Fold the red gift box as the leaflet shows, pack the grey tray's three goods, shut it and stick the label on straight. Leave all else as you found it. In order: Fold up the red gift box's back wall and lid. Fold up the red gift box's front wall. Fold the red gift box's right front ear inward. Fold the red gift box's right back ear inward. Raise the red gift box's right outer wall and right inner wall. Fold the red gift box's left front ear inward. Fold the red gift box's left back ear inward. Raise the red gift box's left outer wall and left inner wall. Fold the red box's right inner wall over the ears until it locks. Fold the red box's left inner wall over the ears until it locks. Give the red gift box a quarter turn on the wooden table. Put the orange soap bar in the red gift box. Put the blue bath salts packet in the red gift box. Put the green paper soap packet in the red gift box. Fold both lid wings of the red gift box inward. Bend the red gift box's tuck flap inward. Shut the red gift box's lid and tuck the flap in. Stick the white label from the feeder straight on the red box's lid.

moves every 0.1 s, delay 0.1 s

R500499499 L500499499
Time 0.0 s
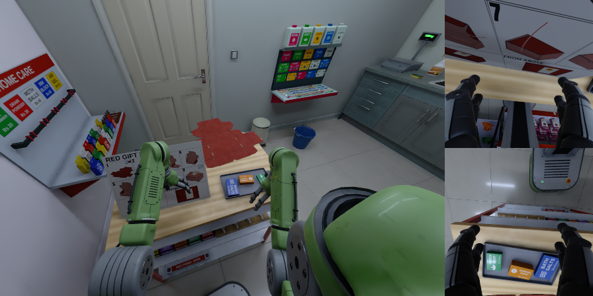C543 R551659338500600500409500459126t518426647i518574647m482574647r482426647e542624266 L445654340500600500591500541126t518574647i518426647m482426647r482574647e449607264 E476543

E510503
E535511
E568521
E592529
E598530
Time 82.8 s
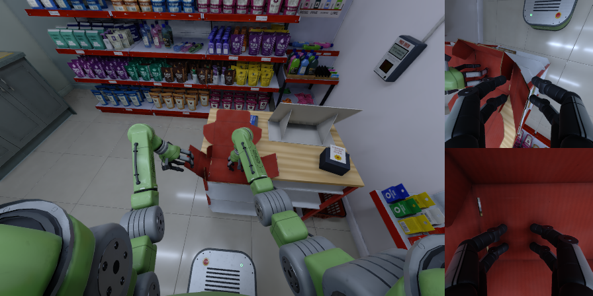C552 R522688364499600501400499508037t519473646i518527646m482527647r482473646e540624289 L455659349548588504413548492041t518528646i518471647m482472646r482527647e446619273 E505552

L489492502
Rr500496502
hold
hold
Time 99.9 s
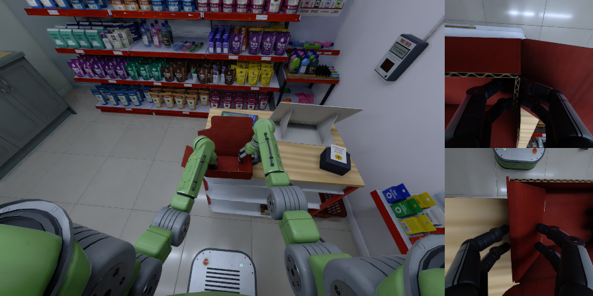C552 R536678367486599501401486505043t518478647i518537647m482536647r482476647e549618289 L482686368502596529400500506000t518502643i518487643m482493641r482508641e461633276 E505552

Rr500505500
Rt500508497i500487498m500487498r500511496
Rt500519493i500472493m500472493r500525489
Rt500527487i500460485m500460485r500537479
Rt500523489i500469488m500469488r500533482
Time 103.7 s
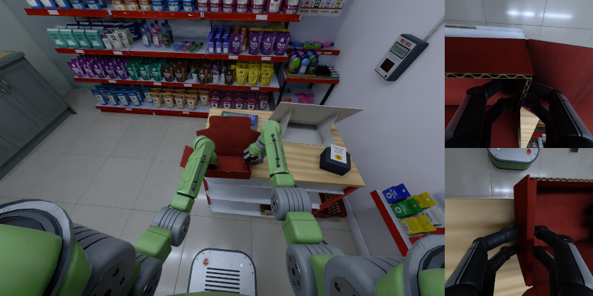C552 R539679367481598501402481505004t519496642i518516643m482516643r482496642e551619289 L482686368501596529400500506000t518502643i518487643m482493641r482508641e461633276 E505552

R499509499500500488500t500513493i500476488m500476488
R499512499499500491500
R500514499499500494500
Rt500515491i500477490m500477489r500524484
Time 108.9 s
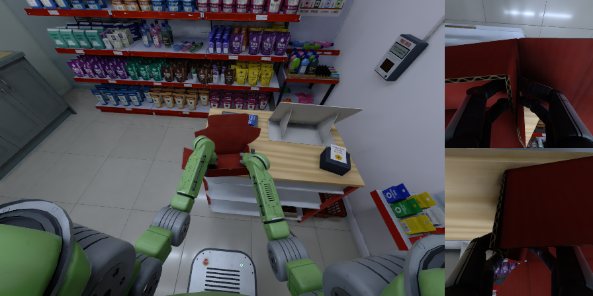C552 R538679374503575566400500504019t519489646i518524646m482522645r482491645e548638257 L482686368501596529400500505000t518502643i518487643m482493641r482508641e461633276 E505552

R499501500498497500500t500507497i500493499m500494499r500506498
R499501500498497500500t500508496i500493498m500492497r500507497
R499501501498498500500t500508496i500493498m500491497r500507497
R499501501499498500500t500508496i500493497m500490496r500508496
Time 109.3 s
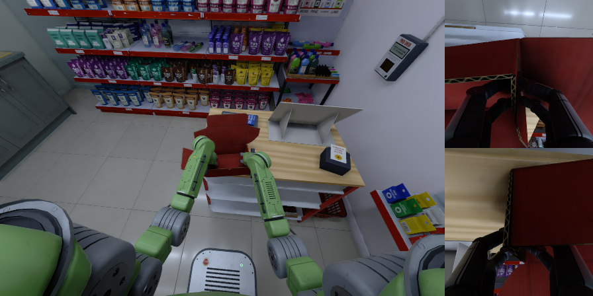C552 R537679375500576565400500500008t519494644i518517645m482518645r482496644e548638258 L482686368501596529400500505000t518502643i518487643m482493641r482508641e461633276 E505552

R499502501499497500500t500509496i500492497m500489496r500509496
R499502501498497500500m500488496
R499502501498497500500t500509495
R499503501498498500500i500492497
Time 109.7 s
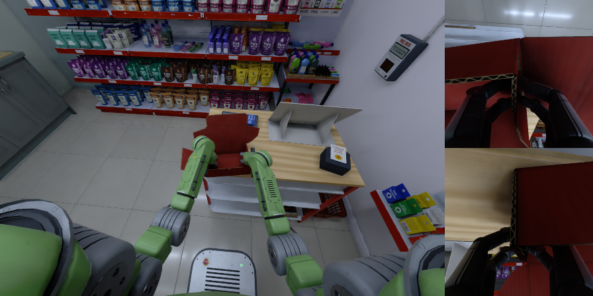C552 R537680376498577564400500496005t519495644i518516644m482517644r482497643e549637260 L482686368501596529400500505000t518502643i518487643m482493641r482508641e461634276 E505552

R500503500498498500500
R500504500
R500504500499499500500
hold
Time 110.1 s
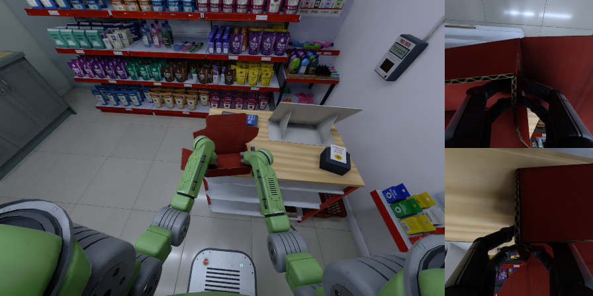C552 R537680376496578562400500493005t519496643i518516644m482517644r482497643e549637261 L482686368501596529400500505000t518502643i518487643m482493641r482509641e461633276 E505552

Ri500491497r500507497
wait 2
R499505499
R499506500
R499508500
R498510500500499500500
R498513500t500509495r500507498
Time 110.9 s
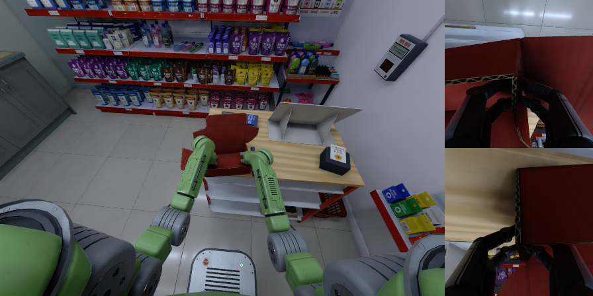C552 R537680377495578563400500492005t519496643i518516644m482517644r482496643e549637262 L482686369501596529400500505000t518502643i518487643m482493641r482509641e461633277 E505552

R498515500t500506497i500490496r500511495
R497516500499499500500
R497517500
R497518499499499499500
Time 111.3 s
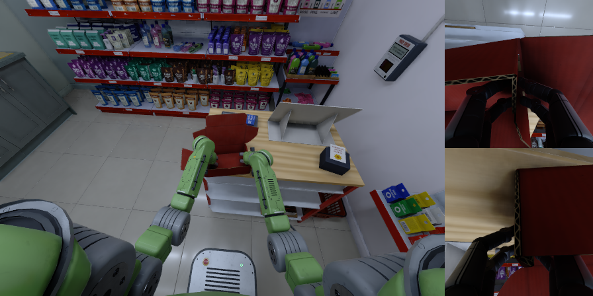C552 R536681378494577564400500491004t518495643i518515643m482516643r482496643e549638262 L482686369501596529400500505000t518502643i518487643m482492641r482509641e461634277 E505552

R497520499499499499500
R497518499
R497516499499500500500
hold
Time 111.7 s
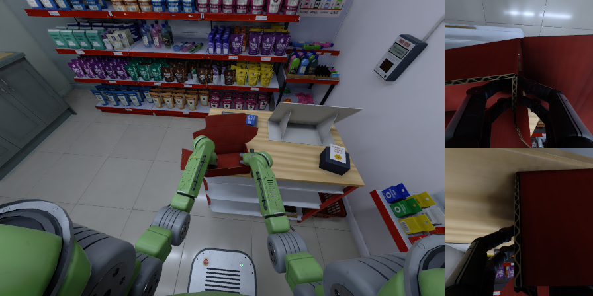C552 R536683378493576565401500490004t518494643i518515643m482515643r482495643e549638261 L482686369501596529400500505000t518502643i518487643m482492641r482509641e461634277 E505552

hold
R497517498500499499500
R498519498502499500500
R498521498502499500500
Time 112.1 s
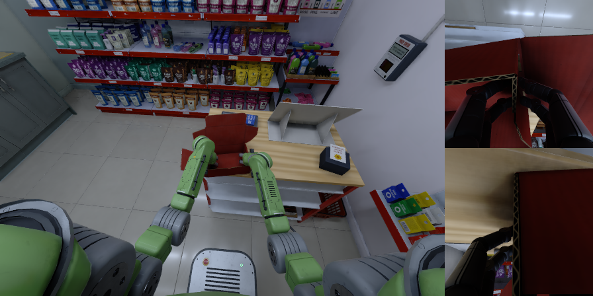C552 R536684378493575566401500490004t518494643i518514642m482515643r482495643e549638261 L482686369501596529400500505000t518502643i518487643m482492641r482509642e461634277 E505552

R499521498502499500500
hold
hold
R499521498
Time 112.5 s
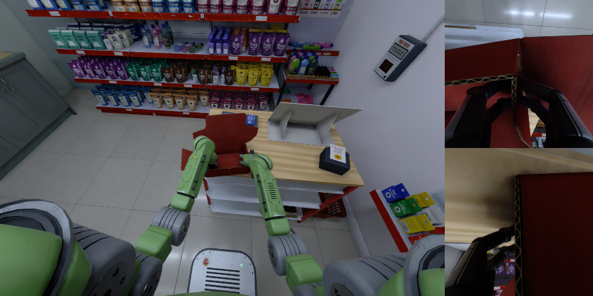C552 R536684379492573568401500489004t518494643i518514642m482515643r482495643e549639261 L482686369501596529400500505000t518502643i518487643m482492641r482509642e461634278 E505552

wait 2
R499523498
R499525498502499500500
R499527497503499500500
R499529497
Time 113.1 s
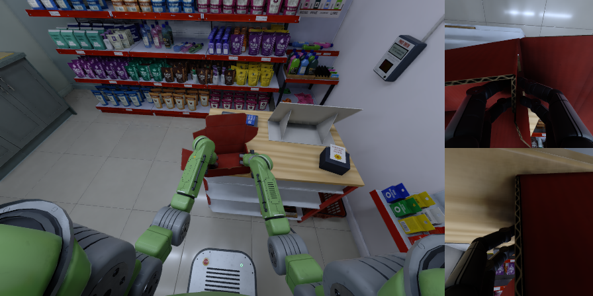C552 R536684379492573568401500489004t518494643i518514642m482515643r482495643e549639261 L482686369501596529400500505000t518502643i518487643m482492641r482509642e461634278 E505552

hold
R499529497503500500500
hold
hold
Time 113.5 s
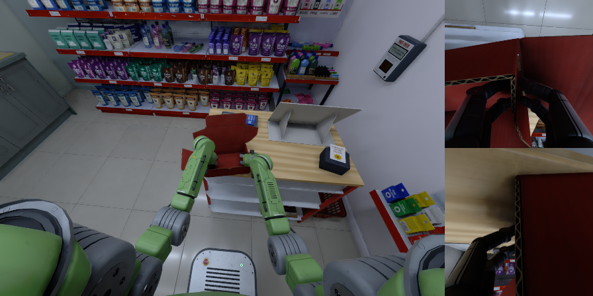C552 R536685379492573568401500489004t518494643i518514642m482515643r482495643e549639261 L482686369501596529400500505000t518502643i518487643m482492641r482509642e461634278 E505552

R500530498t500507498i500494499m500493498r500511496
R500531498502500499500t500505499i500497500m500496499r500508497
R501532499501500499500t500504499i500498501m500498500r500506498
R502532499501500500500t500503499i500499500m500499500r500505498
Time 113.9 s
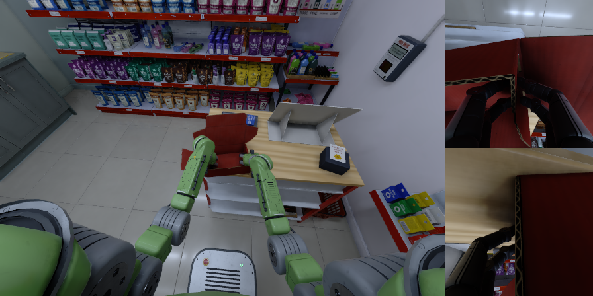C552 R536685379492574567401500489005t518494644i518515643m482515643r482495643e549639262 L482686370501596529400500505000t518502643i518487643m482492641r482509642e461634278 E505552

R502531499t500502499i500500501m500499500r500504499
Ri500501501m500499500r500503499
Rt500501500m500500501
Ri500502502r500502500
Rt500502499i500500501m500498499r500504498 Lt500497498i500505498m500503498r500496498
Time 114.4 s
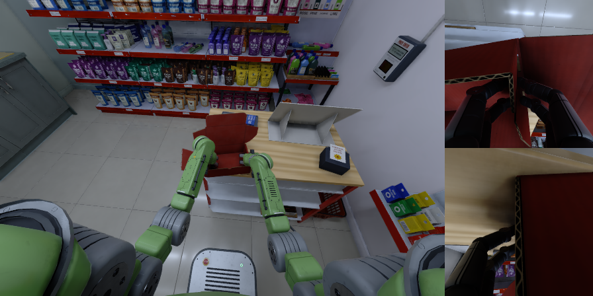C552 R537685380492575566401499489006t518494645i518516642m482517645r482494644e550639263 L482686370501596529400500505000t518502643i518487643m482492641r482509642e461634279 E505552

R501530498t501506497i500495500m500493497r500509496 Lt500499499i500502499m500501499r500498499
R501528498m500492497 L502501503t500501500i500499500m500499500r500501500
R501526498503499499500 Lt500501500m500499500r500501500
R501525498r500509496 L503498503t500502500i500498500m500498500r500502500
R501523498i500495500 L502484501t500502500i500497500m500497500r500502500
R501521498 L502468499t500508501i500494501m500493502r500506501
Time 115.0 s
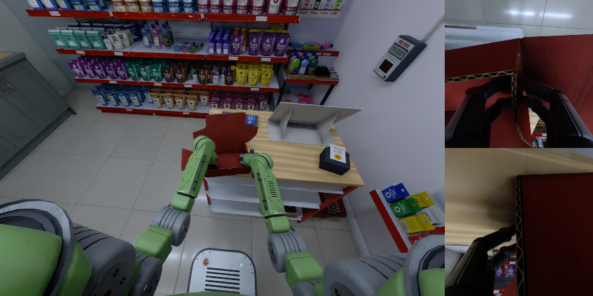C552 R536685379492575566401499488005t519494644i518515642m482516644r482495644e549639262 L483686369501596529400500506003t518504643i518486643m482491641r482511642e461633278 E505552

R501519498 L501453498t500513502i500493502m500492504r500509503
R500517498 L501448496t500512502i500495502m500492504r500509503
R500516498 L500464498t500508502i500498502m500495503r500507503
R500515498504499500500 L500487500i500500502m500497502r500503502
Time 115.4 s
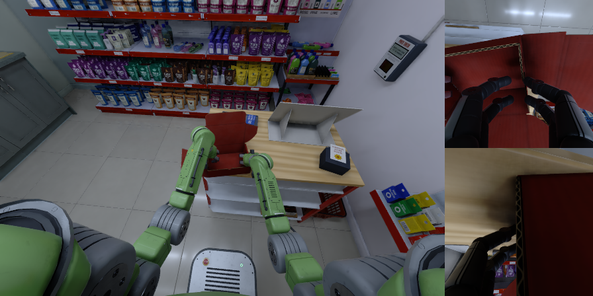C552 R536685379492575566401499488005t519494644i518515643m482516644r482494644e549639261 L483668367502596530400500506021t518516645i518479645m482483644r482520645e462629278 E505552

Lt500502501i500501501m500498501r500500501
hold
Lt500501500r500498500
hold
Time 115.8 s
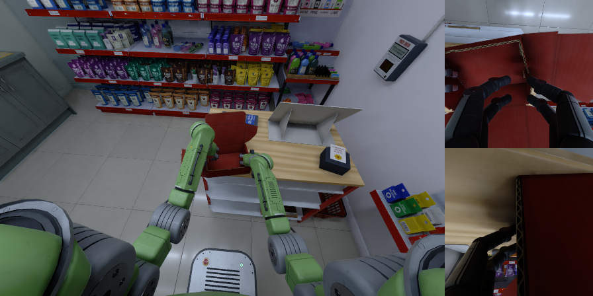C552 R536685378491574566401499487005t519494644i518515643m482516644r482494644e549639261 L483664367501596529400500506025t518520646i518479647m482480646r482521646e462628278 E505552

hold
hold
L501501502
L501502503
L501502503
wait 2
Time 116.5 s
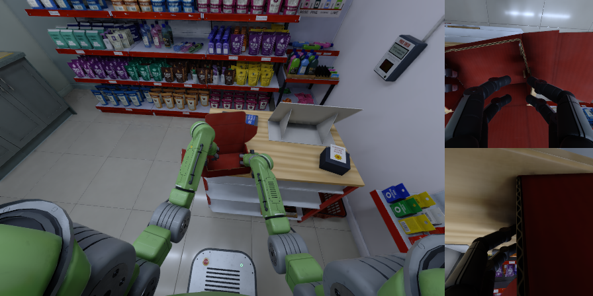C552 R536685378491574566401499487005t519494644i518515643m482516644r482494644e549639261 L483665367501596529400500506026t518521646i518479647m482480646r482521646e462628279 E505552

L510499505498498495500t500499500i500502500r500499500
L522497509497496489500t500496500i500505500m500504500r500495500
L534494514495494484500
L541494516494493480500t500496500i500505500r500495500
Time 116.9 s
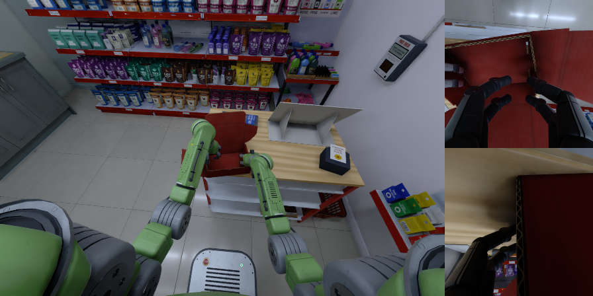C552 R536685379491574566401499487005t519494644i518515643m482516644r482494644e549639261 L488664369508596527400507503023t518519646i518481647m482480646r482520646e463626282 E505552

L545492518493492478500t500496500i500505500m500504500r500495500
L546492518493492477500t500496500i500505500r500495500
L546492518493492477500t500496500i500505500m500504500r500495500
L545494517494493478500t500496500i500505500m500504500r500495500
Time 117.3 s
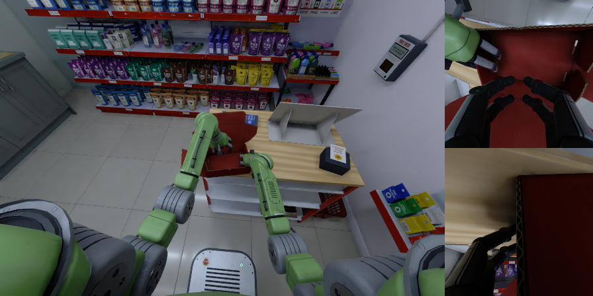C552 R536685378491574566401499487005t519494644i518515643m482516644r482494644e549639261 L506661375533592520407535490011t518514646i518487647m482485646r482513647e465621291 E505552

L543497516495494481500t500496500i500505500r500495500
L540501514496495485500t500496500i500505500m500504500r500495500
L538506511498496491500t500496500i500505500m500504500r500495500
L534511509499498495500t500496501m500504501
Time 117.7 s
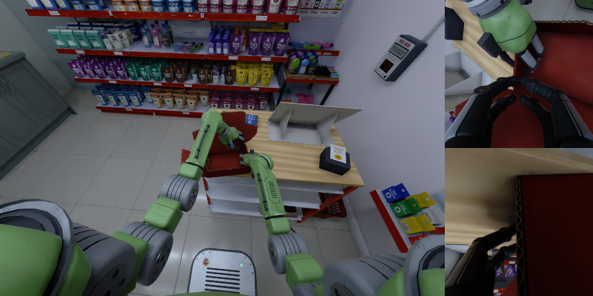C552 R536685378491574566401499487005t519494644i518515643m482516644r482494644e549639261 L525659382554582517421557478001t518509646i518492647m482489646r482508647e468617298 E505552

L527511506t500496501m500504501
L519509505t500497500m500505500
L510506502t500495498i500507497m500506498r500494498
L504503501t500496498i500506498m500504498r500495498
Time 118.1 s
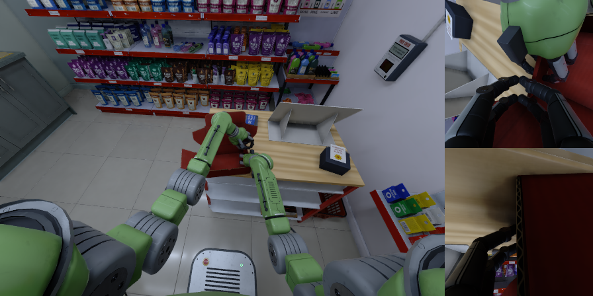C552 R536685378491574566401499487005t519494644i518515643m482516644r482494644e549639261 L536663384558580517424560476000t518506648i518493648m482492648r482506647e473615302 E505552

Li500506497m500504498
Li500506497r500495498
L499500501t500496498i500507497m500505498
Lr500494498
hold
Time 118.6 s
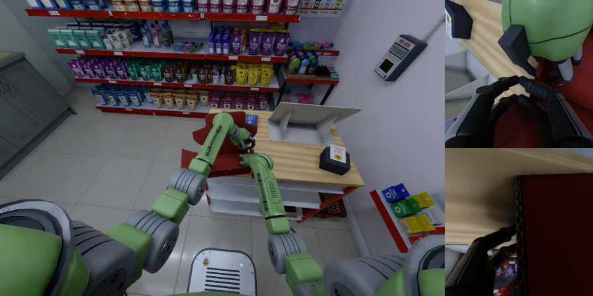C552 R536685378491574566401499487005t519494644i518515643m482516644r482494644e549639261 L537663385558580517424560477000t518506647i518493647m482493647r482505647e474615302 E505552

hold
Li500506497
Lt500497498r500495497
L500502501
L500504501m500505497
L500506501
L500508500
L500509500
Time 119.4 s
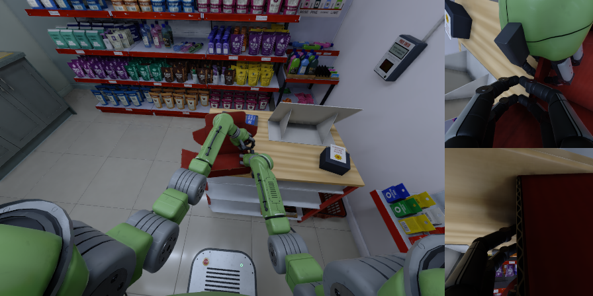C552 R536685378491574566401499487005t519494644i518515643m482516644r482494644e549639261 L537664385558580517424560477000t518506647i518494647m482493647r482505647e474616302 E505552

L499510500
L499510501
L500510501
L500511500m500505498
